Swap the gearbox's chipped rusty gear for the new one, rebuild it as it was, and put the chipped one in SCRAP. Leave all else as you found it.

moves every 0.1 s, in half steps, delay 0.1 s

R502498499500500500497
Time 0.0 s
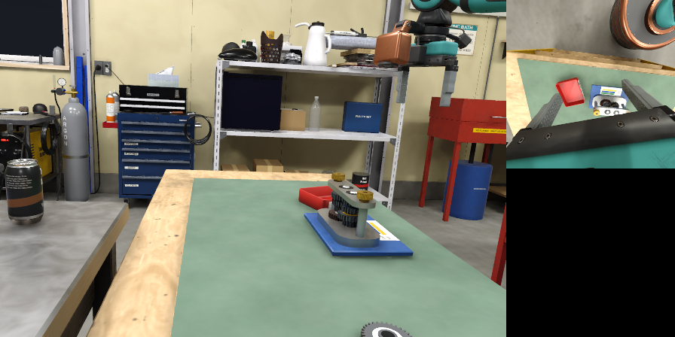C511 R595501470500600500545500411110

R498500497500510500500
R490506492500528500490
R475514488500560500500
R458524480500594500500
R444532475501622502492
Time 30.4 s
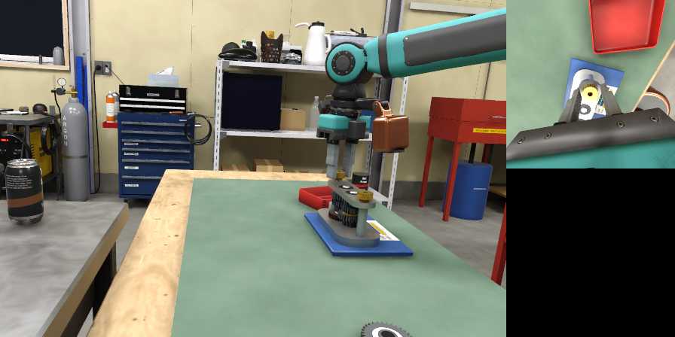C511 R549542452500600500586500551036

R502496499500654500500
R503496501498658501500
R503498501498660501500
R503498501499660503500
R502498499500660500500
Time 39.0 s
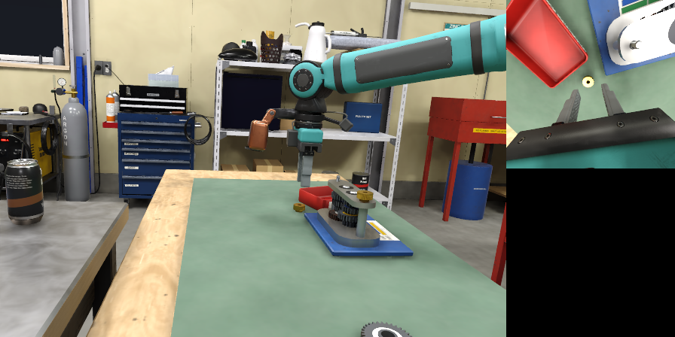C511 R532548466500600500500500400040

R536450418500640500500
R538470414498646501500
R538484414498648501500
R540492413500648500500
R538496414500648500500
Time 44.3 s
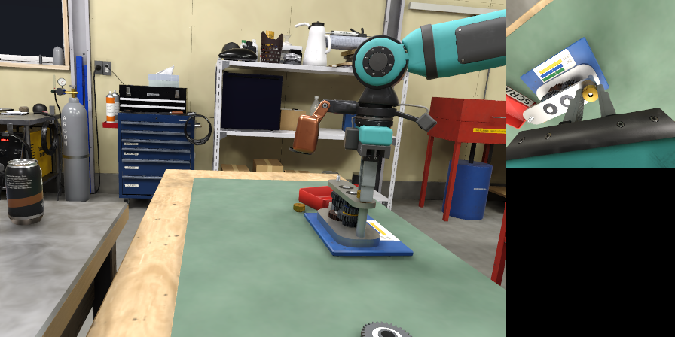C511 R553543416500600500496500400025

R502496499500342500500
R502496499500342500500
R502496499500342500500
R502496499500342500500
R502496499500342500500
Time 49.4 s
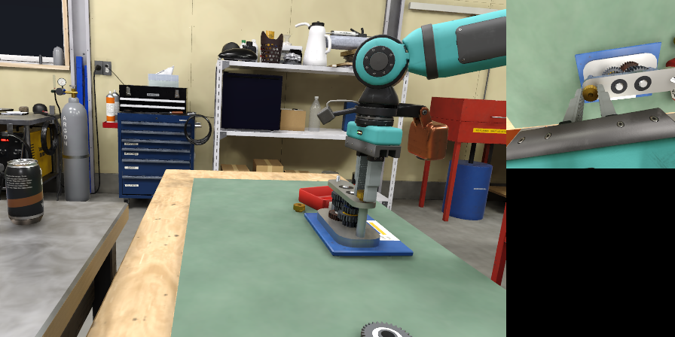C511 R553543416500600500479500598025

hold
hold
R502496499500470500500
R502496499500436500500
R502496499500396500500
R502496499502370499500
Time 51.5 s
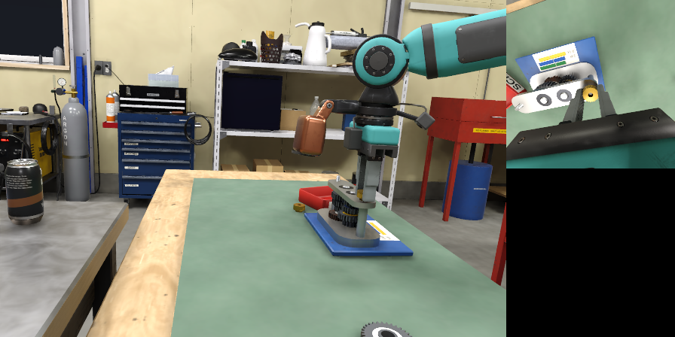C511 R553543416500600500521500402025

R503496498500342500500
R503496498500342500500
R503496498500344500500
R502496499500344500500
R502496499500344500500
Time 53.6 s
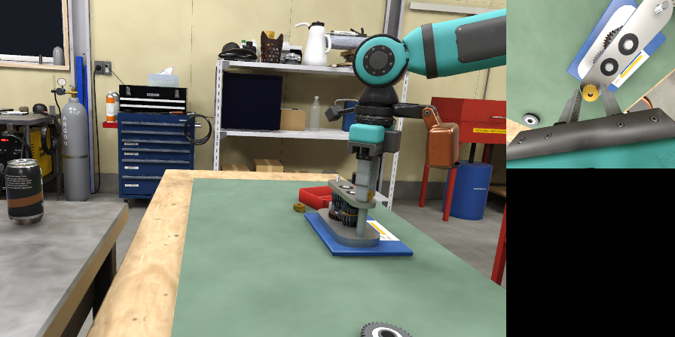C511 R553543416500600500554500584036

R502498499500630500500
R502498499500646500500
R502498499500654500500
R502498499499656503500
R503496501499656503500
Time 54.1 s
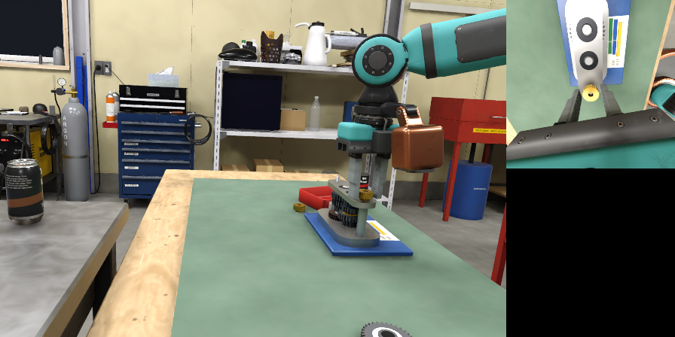C511 R553543416501600500596499529036

R504496499499656503500
R503496501498658501500
R502498499500658500500
R502498499500658500500
R502498499500658500500
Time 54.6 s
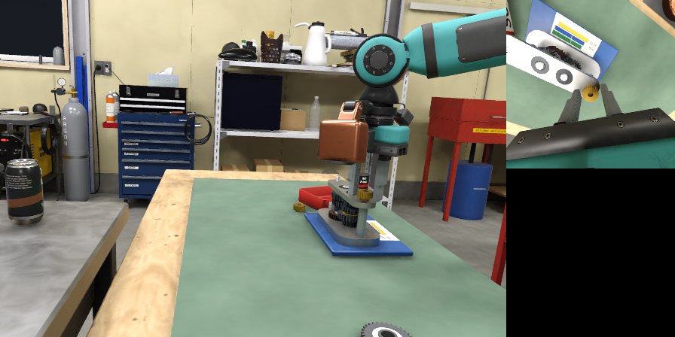C511 R553542416500600500568500427036

R503496498501656502500
R504496499501658502500
R504496499501656502500
R503498501500658500500
R502498499498658501500
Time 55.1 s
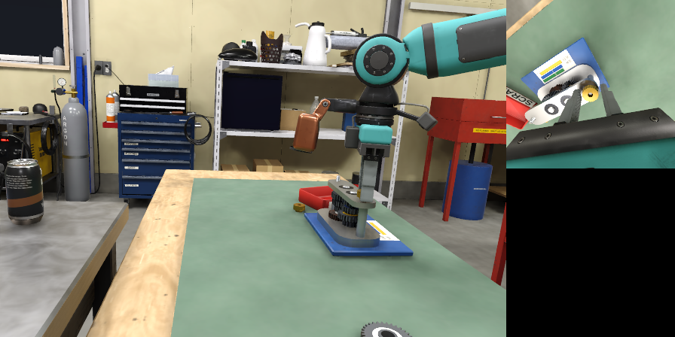C511 R553542416500600500473500404036

R502498499500658500500
R502496499500658500500
R502496499500656500500
R502496499500656500500
R502498499500656500500
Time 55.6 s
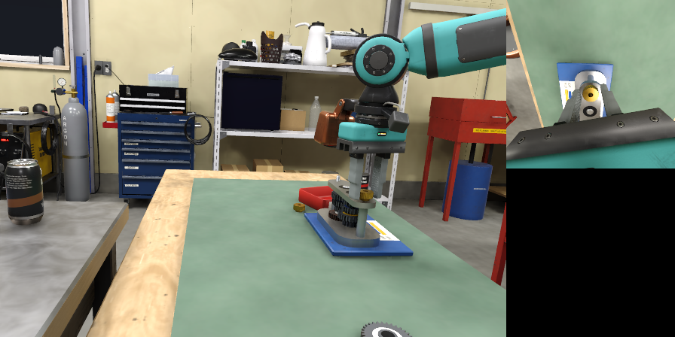C511 R553542416500600500404500472036

R503498498500658500500
R503498498500658500500
R503498501500656500500
R503496501500646500500
R503496501500628500500
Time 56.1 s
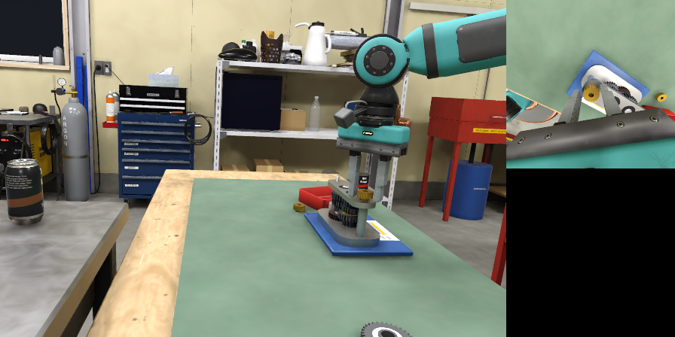C511 R553543416500600500426500567036

R502496499500594500500
R502498499500558500464
R502498499
hold
R503498498498504501500
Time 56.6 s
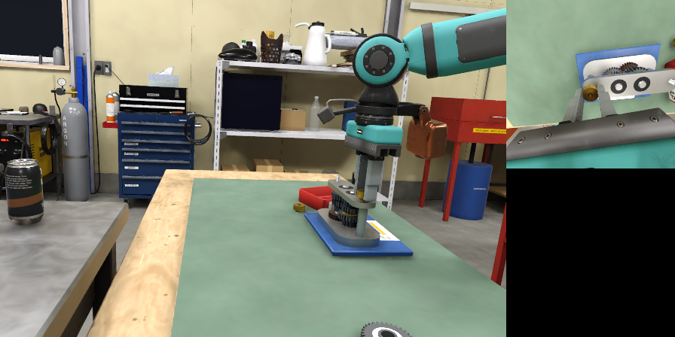C511 R553542416500600500477500597025

hold
hold
hold
R503498498500470500500
R503498498500436500500
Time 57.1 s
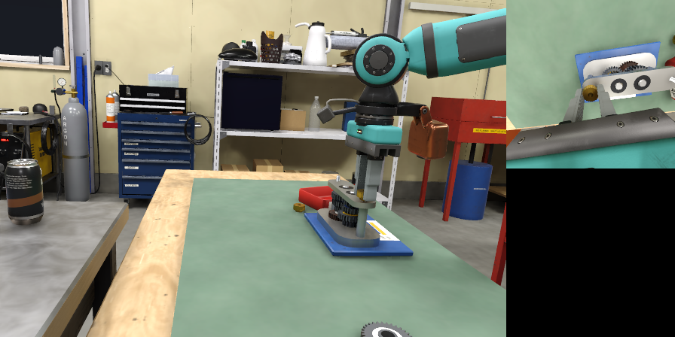C511 R553542416500600500479500598025

R503498498500396500500
R503498498500370500500
R503498498500354500500
R503498498500346500500
R502498499500342500500
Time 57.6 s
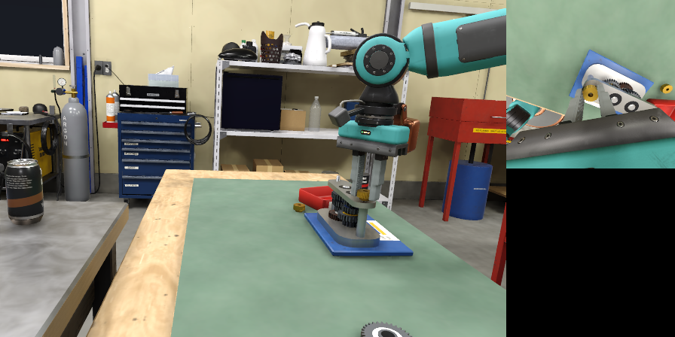C511 R553542416500600500428500570025

R502498499502342499500
R502498499502340499500
R502498499502342499500
R502498499500342500500
R502498499500342500500
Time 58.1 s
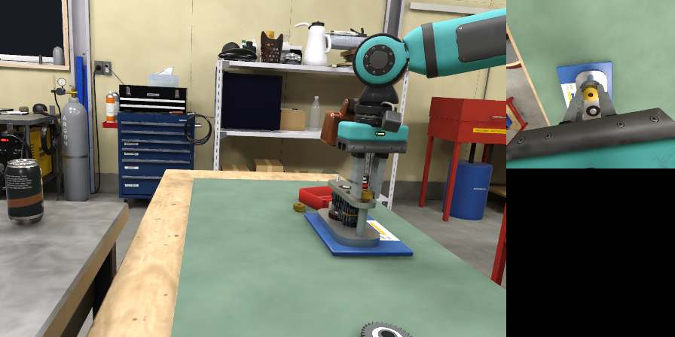C511 R553542416500600500406500466025

R502498499500342500500
R502498499500342500500
R502498499500342500500
R502498499500342500500
R502498499500344500500
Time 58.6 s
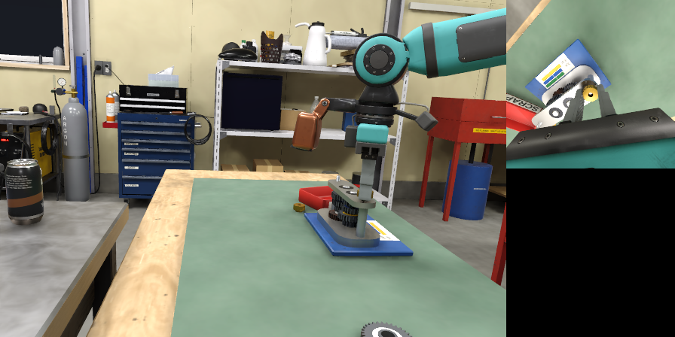C511 R553542416500600500480500402025

R502498499501344502500
R502498499501344502500
R502498499501342502500
R502498499501342502500
R502498499501342502500
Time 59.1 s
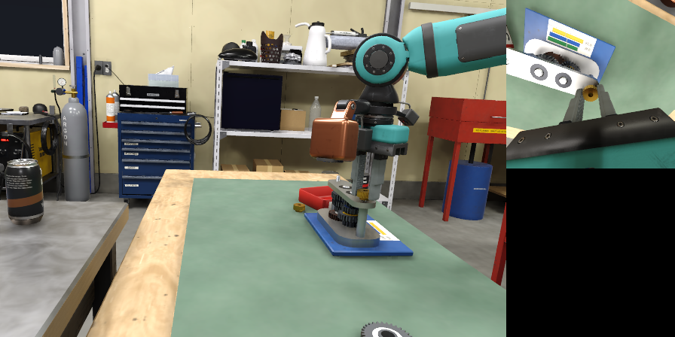C511 R553542416500600500566500425025

R502498499501342502500
R502498499501342502500
R503498498501342502500
R503498498501344502500
R503498498501354502500
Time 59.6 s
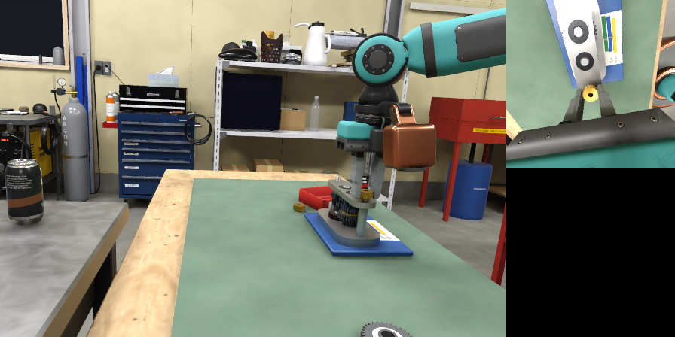C511 R553542416500600499596500527025

R503498498501372502500
R503498498501406502500
R503498498500442500511
R503498498500470500500
hold
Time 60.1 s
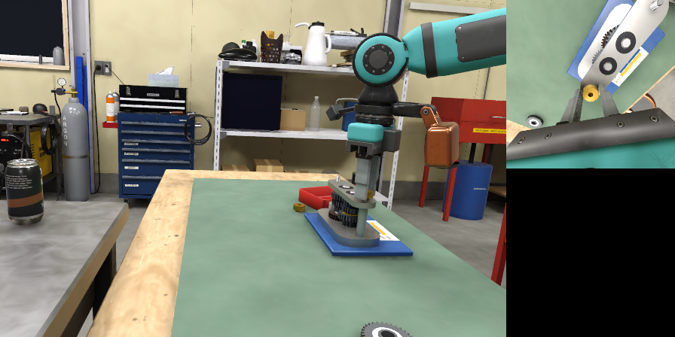C511 R553542416500600500559500581031

hold
hold
hold
R502496499501532502500
R502496499500564500500
R502496499500604500500
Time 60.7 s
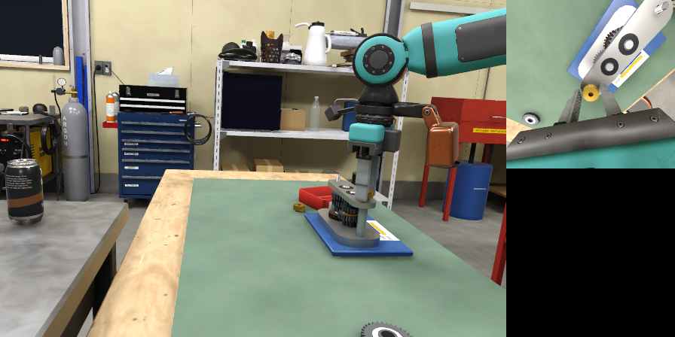C511 R553542416500600500556500583036

R503498501500630500500
R503498501500646500500
R503498501498652501500
R502496499499656503500
R502496499499656503500
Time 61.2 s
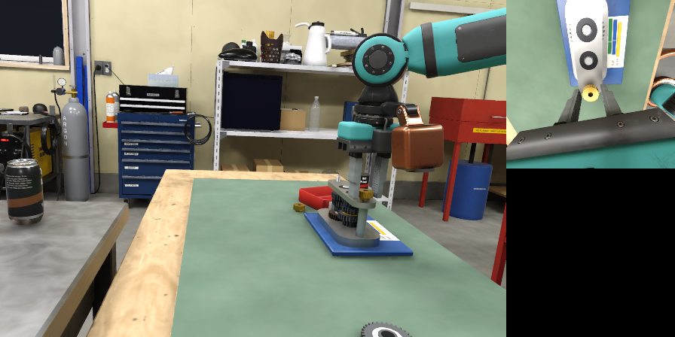C511 R553542416501600500598499520036

R502496499500658500500
R503498501500658500500
R503498501500658500500
R504498499500658500500
R503496498501656502500
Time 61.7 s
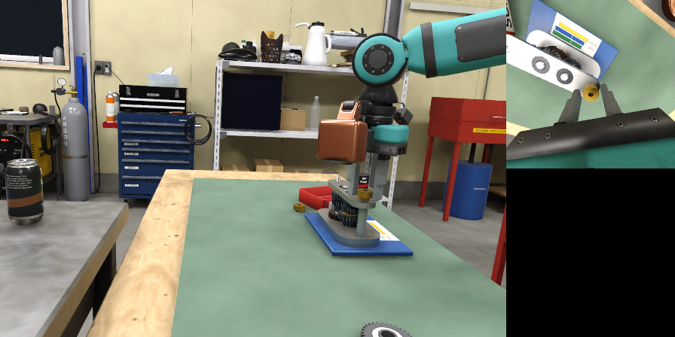C511 R553542416500600500575500434036

R503496498501656502500
R502498499501656502500
R502498499499658503500
R502498499498658501500
R502496499500658500500
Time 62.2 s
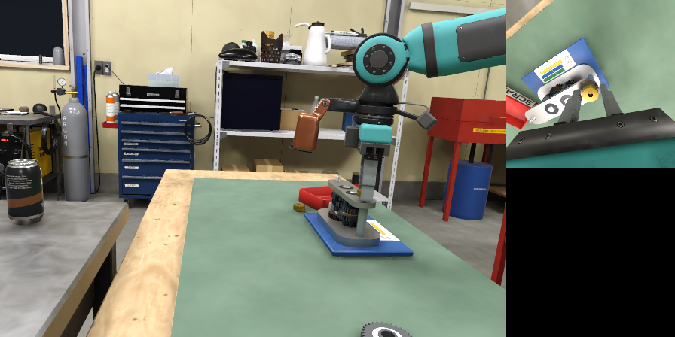C511 R553542416500600500474500404036

R503496501500658500500
R503496501500658500500
R504498499500658500500
R503498498500656500500
R502498499500656500500
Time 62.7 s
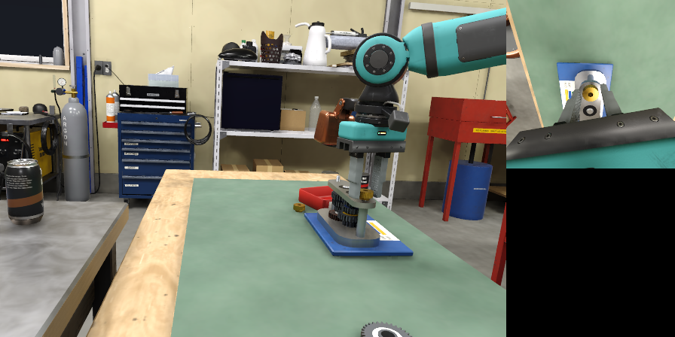C511 R553542416500600500404500472036

R502498499500656500500
R502496499500658500500
R502496499500656500500
R502496499500646500500
R502498499500628500500
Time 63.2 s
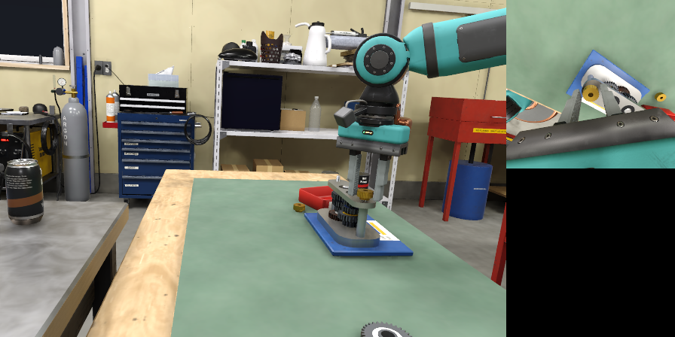C511 R553542416500600500426500567036

R503498501500594500500
R503498501498558501464
R503496501498530501500
hold
R503496498500504500500
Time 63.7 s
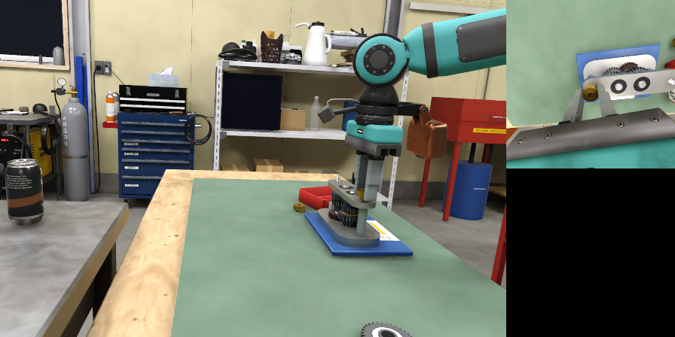C511 R553542416500600500477500597025

hold
hold
R503496498500470500500
R503496498500436500500
R503496498500396500500
R502496499500370500500
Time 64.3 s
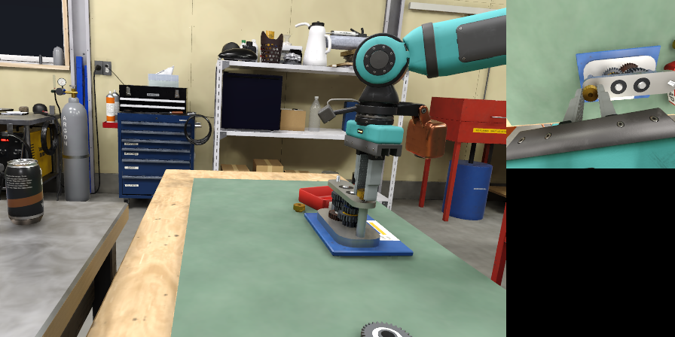C511 R553542416500600500469500595025

R502496499502354499500
R502496499502346499500
R502496499502344499500
R502496499502342499500
R502496499500342500500
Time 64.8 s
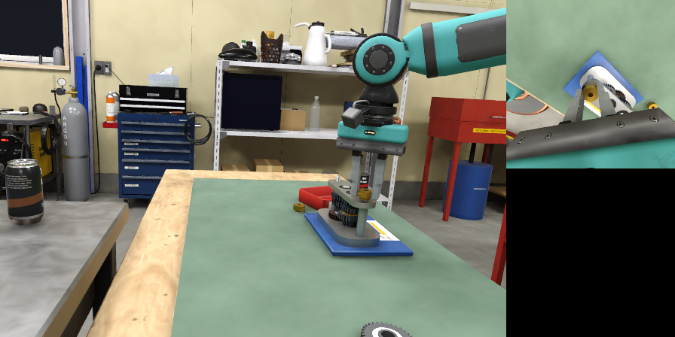C511 R553542416500600500406500535025

R502496499500342500500
R502496499500342500500
R502496499501342502500
R502496499501342502500
R502496499501342502500
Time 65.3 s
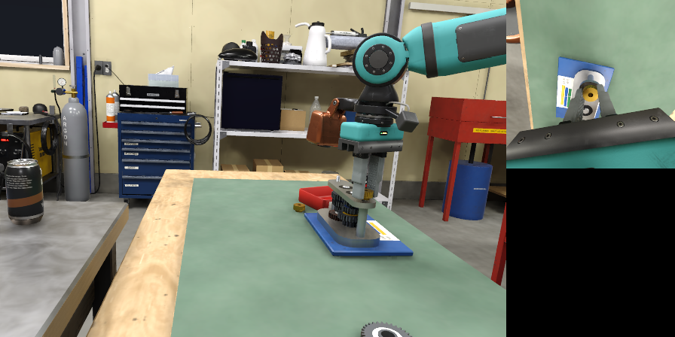C511 R553542416500600500415500447025

R502496499500344500500
R502496499501344502500
R502496499501344502500
R502496499501342502500
R502496499500342500500
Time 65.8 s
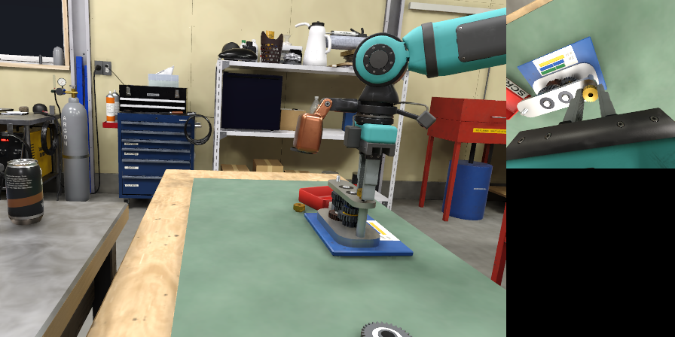C511 R553542416500600500510500401025

R502496499501342502500
R502496499501342502500
R502496499501342502500
R502496499501342502500
R502496499501342502500
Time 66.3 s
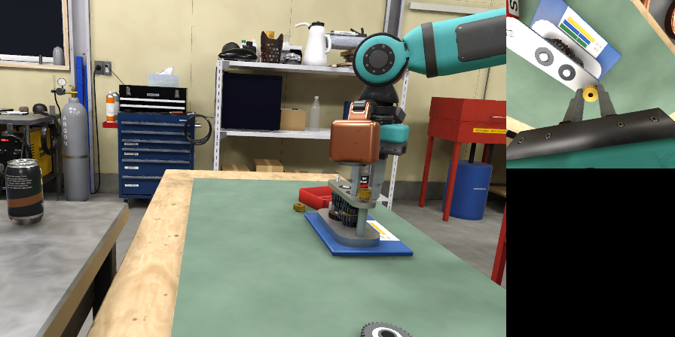C511 R553542416500600500585500448025

R502496499501342502500
R503496498501344502500
R503496498501356502500
R503496498501372502500
R503496498500406500500
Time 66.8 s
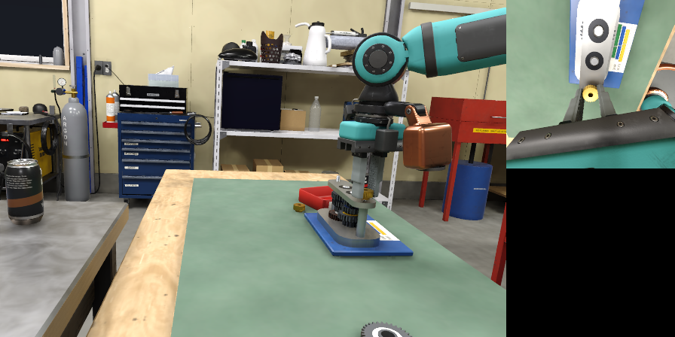C511 R553542416500600500584500554025

R503496498500440500511
hold
hold
hold
hold
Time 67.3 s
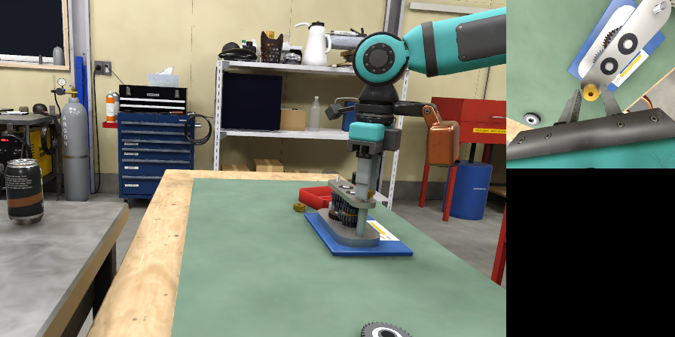C511 R553542415501600500555500584036

hold
R503498501500524500500
R502498499500552500500
R502498499500592500500
R502498499501622502500
R503498501501644502500
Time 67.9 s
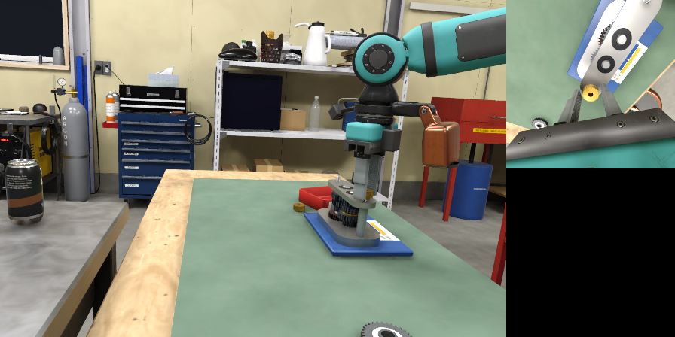C511 R553542416501600500570500572036

R503496501501654502500
R503496501498658501500
R502496499498660501500
R502498499498660501500
R502498499498660501500
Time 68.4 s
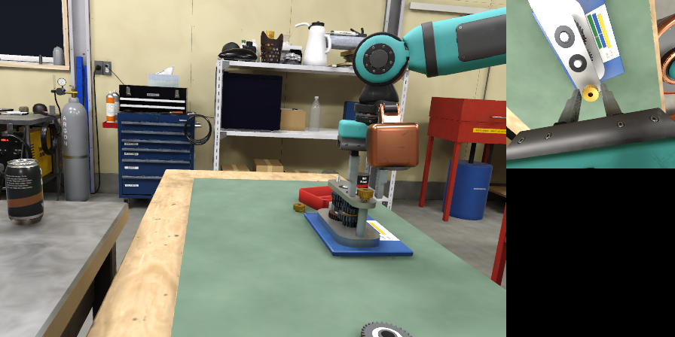C511 R553542416500600500599500483036

R502498499500660500500
R503496501501660502500
R503496501501660502500
R504496499501660502500
R503498498500658500500
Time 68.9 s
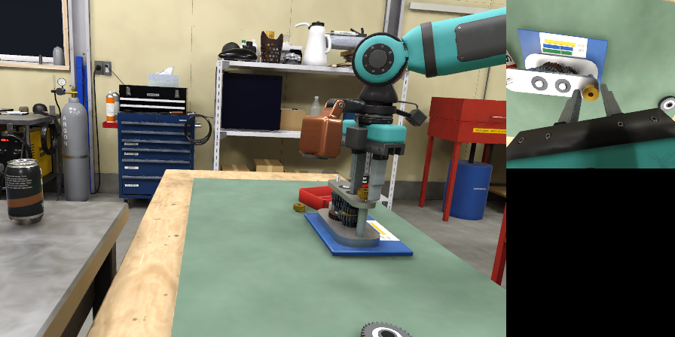C511 R553542416500600500536500407036

R502498499500658500500
R502498499500658500500
R502496499501660502500
R503496498501654502500
R503496498501634502500
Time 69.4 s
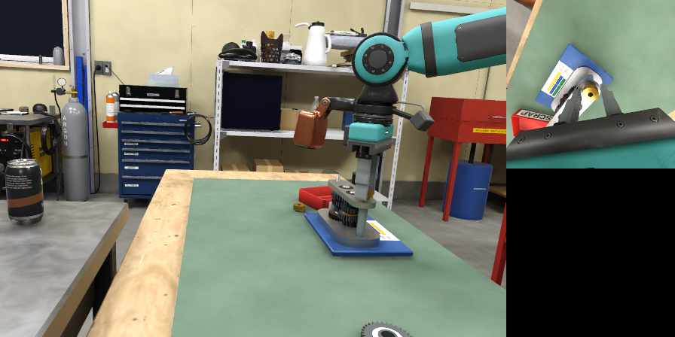C511 R553542416500600500439500421036

R502498499500606500500
R503498501500570500500
R503498501500540500464
hold
hold
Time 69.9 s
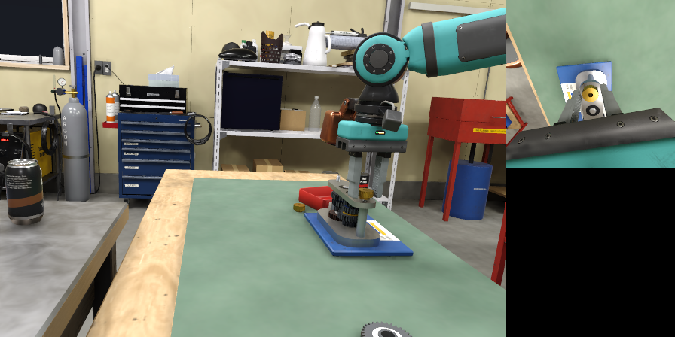C511 R553542416500600500403500477030

hold
hold
hold
R502496499500472500500
R502496499500444500500
R502496499500404500500
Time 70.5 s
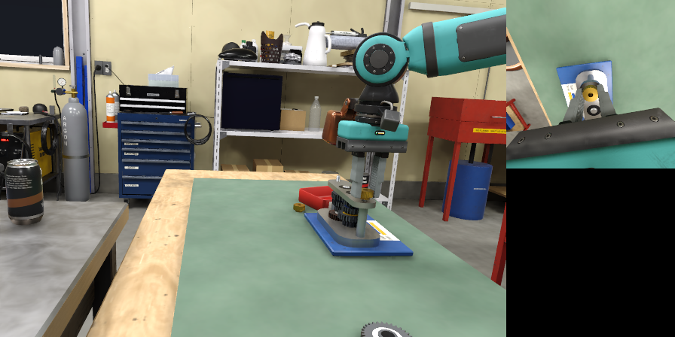C511 R553542416500600500402500478025

R502496499500376500500
R502496499500356500500
R502496499500348500500
R502496499500344500500
R502496499500344500500
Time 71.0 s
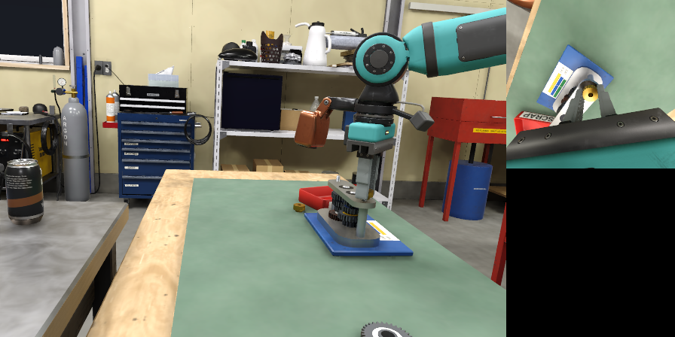C511 R553542416500600500452500412025

R502496499500342500500
R502496499501342502500
R502496499501342502500
R502496499501344502500
R502496499501344502500
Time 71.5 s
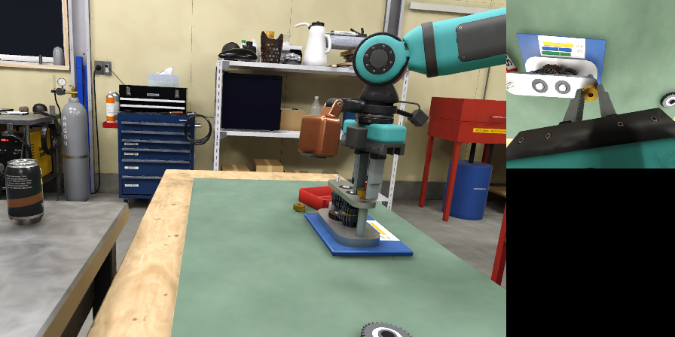C511 R553542416500600500550500413025

R502496499501344502500
R502496499501342502500
R502496499501342502500
R502496499501342502500
R502496499501354502500
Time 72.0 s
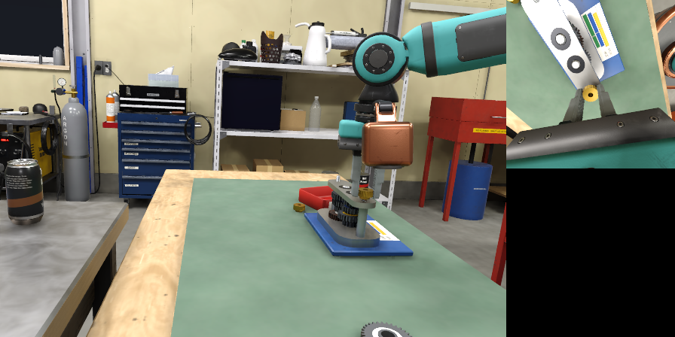C511 R553542416500600499600500497025

R502496499501372502500
R502494499500406500500
R502492499
R502492499500474500500
hold
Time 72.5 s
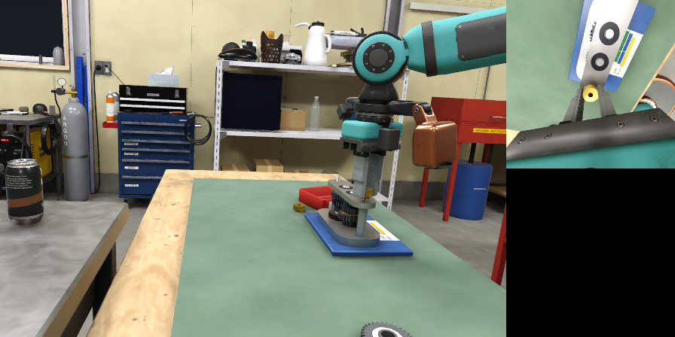C511 R553541416500600499579500561025

hold
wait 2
R503482498
R503468493500498500500
R499454474500492500500
R495452450500484500500
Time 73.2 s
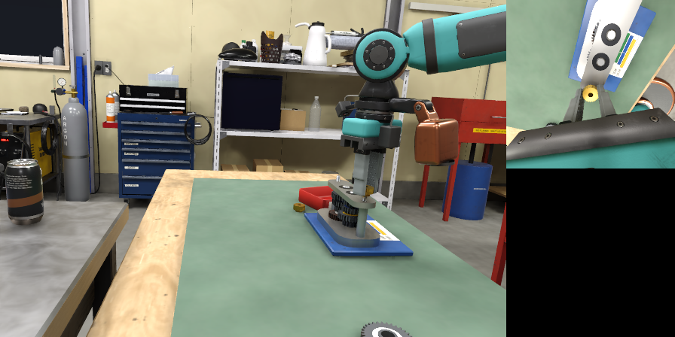C511 R553540416500600499578500563025

R487470417500476500500
R485498392500468500500
R482538384500466500500
R485572392500468500500
R489602420500476500500
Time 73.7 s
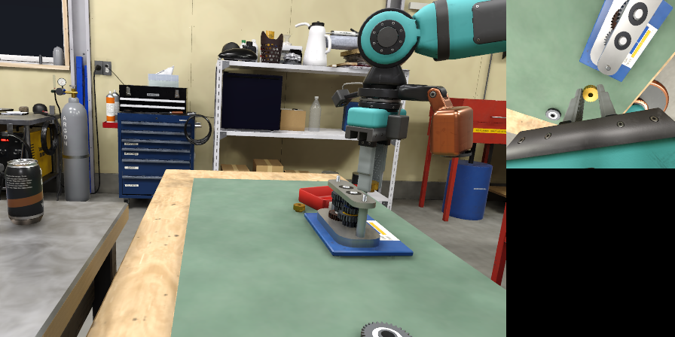C511 R550536401500600500567500574025

R495622446498484501500
R498626472
R501618487
R502594496
R503568498
